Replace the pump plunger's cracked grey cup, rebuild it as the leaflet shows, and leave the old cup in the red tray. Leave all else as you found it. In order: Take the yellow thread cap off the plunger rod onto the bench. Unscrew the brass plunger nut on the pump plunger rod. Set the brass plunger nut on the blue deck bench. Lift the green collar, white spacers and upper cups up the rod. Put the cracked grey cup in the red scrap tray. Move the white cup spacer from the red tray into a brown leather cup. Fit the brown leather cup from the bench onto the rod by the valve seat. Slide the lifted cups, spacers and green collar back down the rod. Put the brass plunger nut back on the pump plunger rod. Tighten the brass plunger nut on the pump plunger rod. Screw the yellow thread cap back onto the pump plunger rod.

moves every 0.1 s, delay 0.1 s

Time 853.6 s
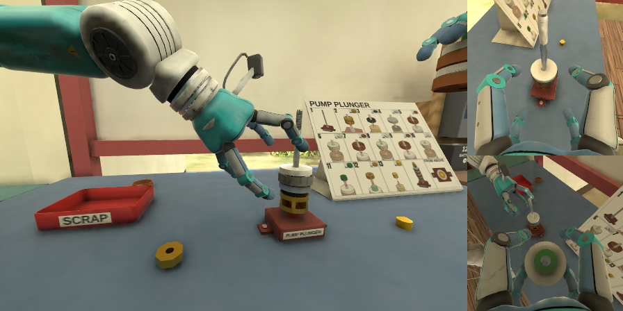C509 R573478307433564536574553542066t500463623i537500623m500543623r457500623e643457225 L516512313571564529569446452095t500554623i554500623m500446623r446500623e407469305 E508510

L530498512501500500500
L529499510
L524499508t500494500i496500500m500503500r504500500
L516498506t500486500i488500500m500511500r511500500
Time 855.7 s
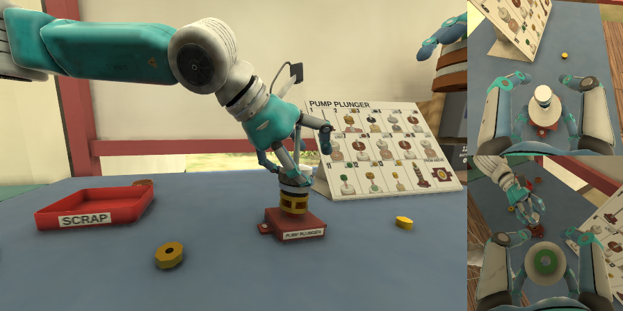C509 R573478307433564536574553542066t500463623i537500623m500543623r457500623e643457225 L529512319571564529569446451067t500537623i536500623m500456624r456500624e421470308 E508510

L500488499m500519497r519500497e501491499
L499480499m500520497r520500497e500483498
L499473499m500521496r521500496
L500468499499500500500m500522496r523500496
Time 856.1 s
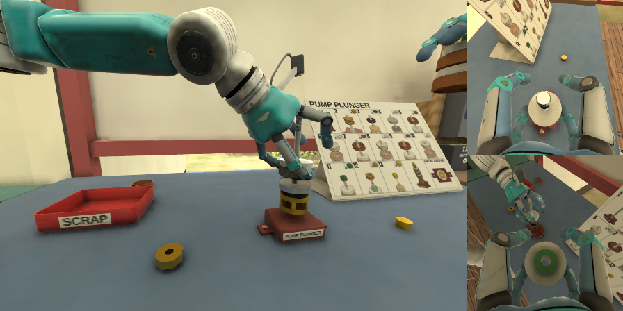C509 R573479307433564536574553542066t500463623i537500623m500543623r457500623e643457225 L529507319571564529569446451067t500537623i536500623m500456624r456500624e420465308 E508510

L500468499m500524495r524500495
L500470500m500525495r525500495
L500477499m500526494r526500494
L500486499m500527493r527500493
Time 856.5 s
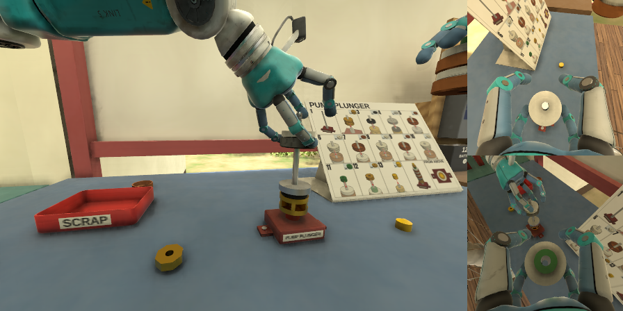C509 R573479307433564536574553542066t500463623i537500623m500543623r457500623e643458225 L529495319571564529569446452067t500537623i536500623m500456624r457500624e420458306 E508510

Lm500528493r528500493
Lm500529492r529500492
Lm500530492r530500492
L500498499m500531491r531500491
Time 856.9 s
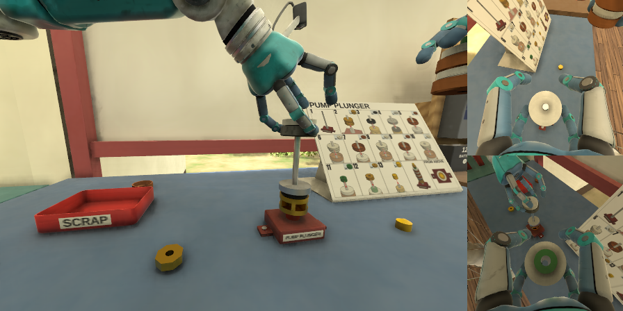C509 R573479307433564536574553542066t500463623i537500623m500543623r457500623e643458225 L529493319571564529569446452066t500537623i536500623m500457624r457500624e420457306 E508510

L500493499m500532491r532500490
L500486499m500533490r533500490
L500482499m500534489r533500489
L500481499m500535489r534500489
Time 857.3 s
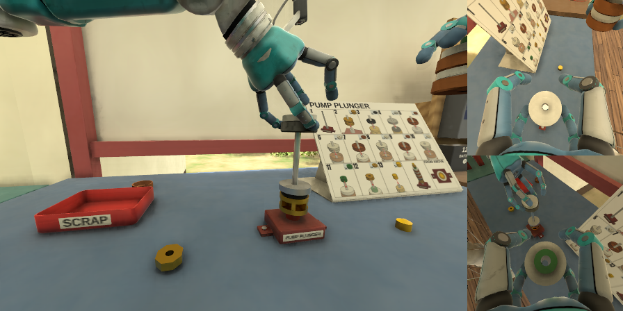C509 R573479307433564536574553542066t500463623i537500623m500543623r457500623e643458225 L529490319571564529569446452066t500537623i536500623m500457624r457500624e420455305 E508510

L500481499m500536488r535500488
L499479500m500537487r536500487
L498476500500499500500m500538487r537500487e498485494
L494474500500498500500m500539486r537500486
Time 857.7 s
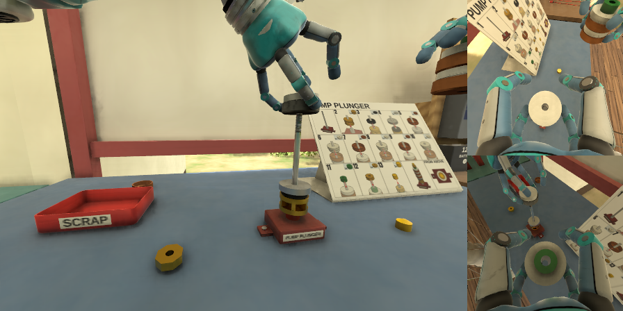C509 R573479307433564536574553542066t500463623i537500623m500543623r457500623e643458225 L529482319571564529569446452066t500537623i536500623m500457624r457500624e420450304 E508510

L484481502500496501500m500540485r538500486
L472490506499494502500
R499498499 L460497508498491502500m500541484r539500485
L452500510498489503500r540500485
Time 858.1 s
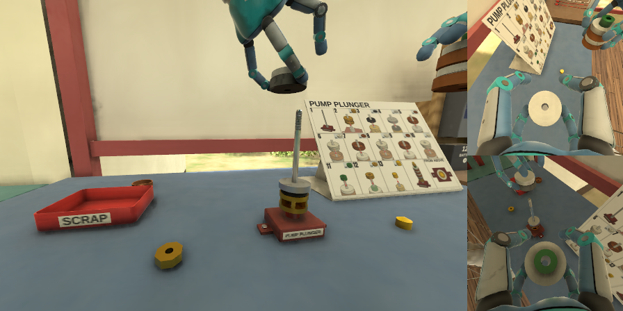C509 R573478307433564536574553542066t500463623i537500623m500543623r457500623e643457225 L520475321568566533573446458066t500537623i536500623m500457624r458500624e411446300 E508510

L449502511498488503500
L449504510498488503500r541500484
L450507510499488502500e463500481
L451511510499487502500
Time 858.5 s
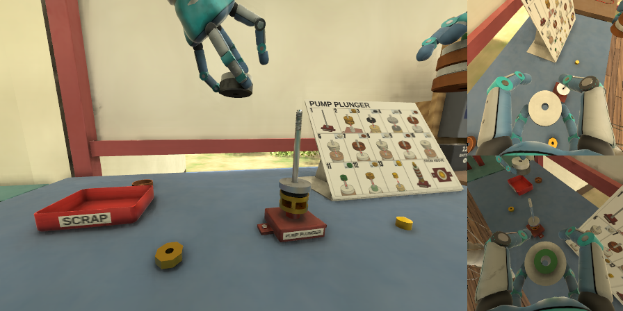C509 R573478307433564536574553542066t500463623i537500623m500543623r457500623e643457225 L498477325558569542581449473066t500537623i536500623m500457624r458500624e395447293 E508510

L451515510499487502500
L453519510500487501500
L454522510500487501500
L455524509501487501500
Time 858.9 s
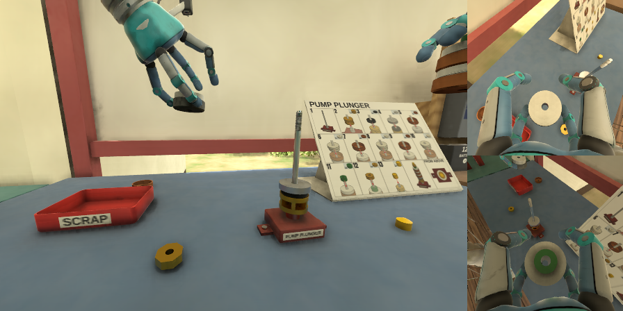C509 R573479307433564536574553542066t500463623i537500623m500543623r457500623e643457225 L477485330548571552586450489066t500537623i536500623m500457624r458500624e381451284 E508510

L456526509501487500500
L457527509501487500500e477509478
L458528509502488500500e479509478
L459530508502488499500e481511479
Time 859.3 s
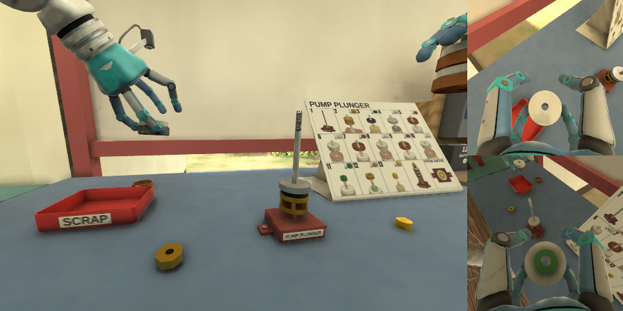C509 R573478307433564536574553542066t500463623i537500623m500543623r457500623e644457225 L458497335536570562586450505066t500537623i536500623m500457624r458500624e371455275 E508510

L459531508502488499500e484512481
L460532508503488499500e486511483
L463530508503489499500
L466528506503490498500
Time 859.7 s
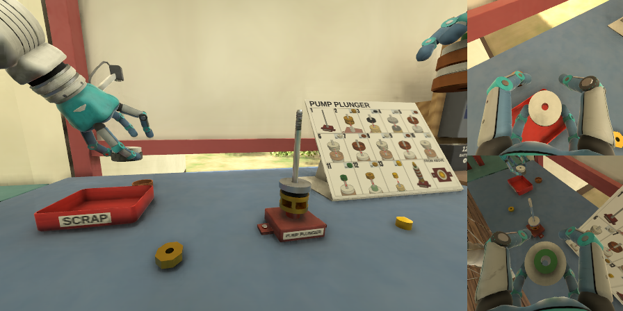C509 R573478307433564536574553542066t500463623i537500623m500543623r457500623e643457225 L439512339525566570583448520066t500537623i536500623m500457624r458500624e365460267 E508510

L475520505502492499500
L484512503502495499500
L492505501
L497501499500499500500
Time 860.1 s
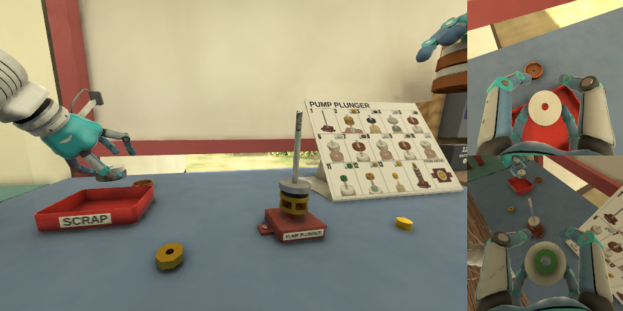C509 R573479307433564536574553542066t500463623i537500623m500543623r457500623e643457225 L431519341520564574580446525066t500537623i536500623m500457624r458500624e362462264 E508510

hold
hold
hold
L500499499
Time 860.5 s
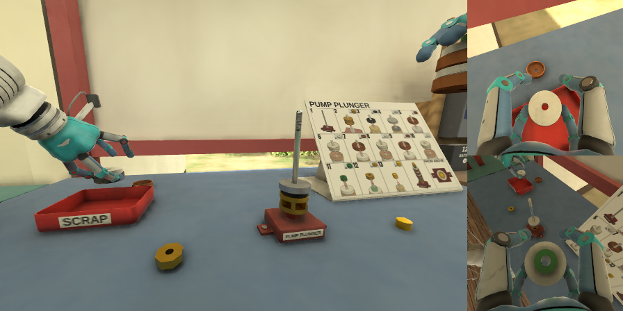C509 R573479307433564536574553542066t500463623i537500623m500543623r457500623e643457225 L431519341520564574580446525066t500537623i536500623m500457624r458500624e363462265 E508510

L502504498
L503511496
L503520495
L502525496
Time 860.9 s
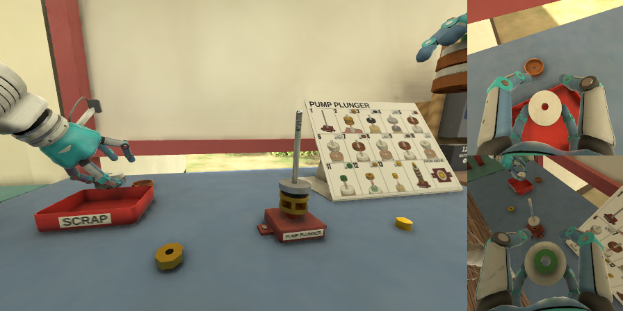C509 R573479307433564536574553542066t500463623i537500623m500543623r457500623e643457225 L432524340520564574580446525066t500537623i536500623m500457624r458500624e363465266 E508510

L501522497
L500515499
L500510499
L500507499t500506500i506500500m500537487r536500487
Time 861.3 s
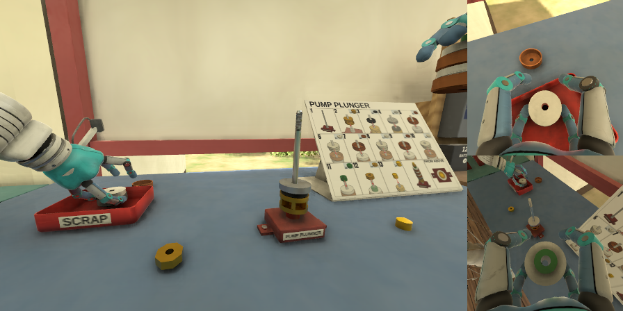C509 R573479307433564536574553542066t500463623i537500623m500543623r457500623e643457225 L432532339520564574580446525066t500537623i536500623m500457624r458500624e363470269 E508510

Lt500514500i515500500m500529492r529500492
Lt500522500i522500500m500521497r520500497
Lt500519500i520500500m500516499r515500499
Lm500512500r511500500
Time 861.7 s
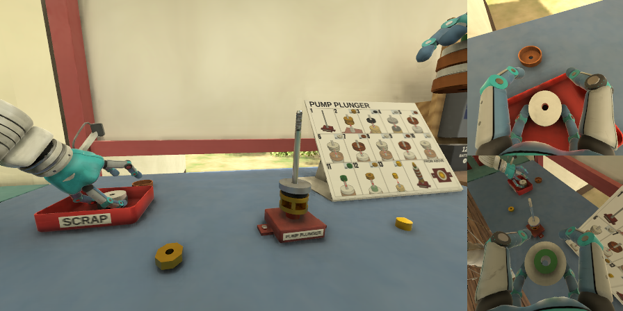C509 R573479307433564536574553542066t500463623i537500623m500543623r457500623e643457225 L432533339520564574580446525087t500557624i556500624m500456624r456500624e363470269 E508510

Lm500509500r508500500
Lm500506501r505500501
Lm500502501r502500501
Lm500499501r499500501
Lm500496500r496500500
Lt500492500i497500500m500500498r500500498
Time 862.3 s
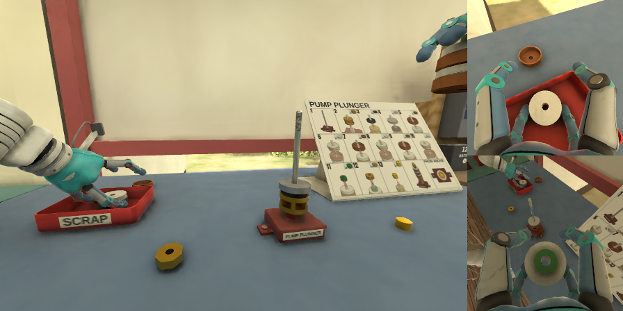C509 R573479307433564536574553542066t500463623i537500623m500543623r457500623e643457225 L432533339520564574580446525094t500562623i561500623m500454626r453500626e363470269 E508510

L500498500i496500500m500494498r495500498
Li496500500m500493498r493500498
Li496500500r493500499
L499498499i496500500
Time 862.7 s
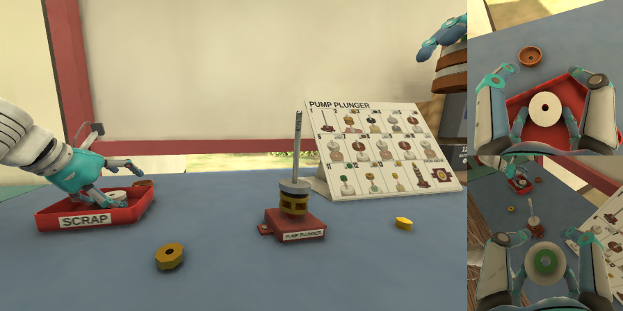C509 R573479307433564536574553542066t500463623i537500623m500543623r457500623e643457225 L432533339520564574580446525093t500554623i557500623m500448623r448500623e363470269 E508510

Lr499500500
Li498500500r499500500
L500498499t500501500m500499500
L501494499
L501490498e502493500
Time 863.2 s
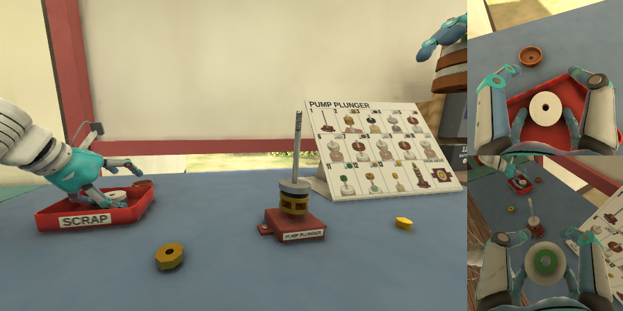C509 R573479307433564536574553542066t500463623i537500623m500543623r457500623e643457225 L432533339520564574580446525094t500554623i554500623m500446623r446500623e363470268 E508510

L501492498
L500495499t500496500i496500500m500504500r504500500
L499498500500499499500t500488500i489500500m500512500r511500500
Li488500500r511500500
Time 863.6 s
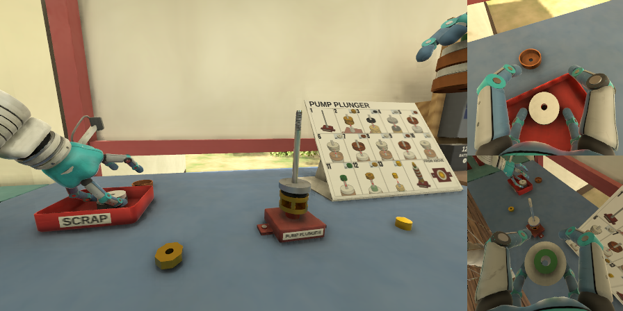C509 R573478307433564536574553542066t500463623i537500623m500543623r457500623e643457225 L432530339520564574580446526091t500552623i552500623m500448623r448500623e363468268 E508510

Lt500492500i488500500m500511500r511500500
Lt500496500i495500500m500505500r505500500
Lt500497500i496500500m500504500r505500500
Lt500499499i497500499
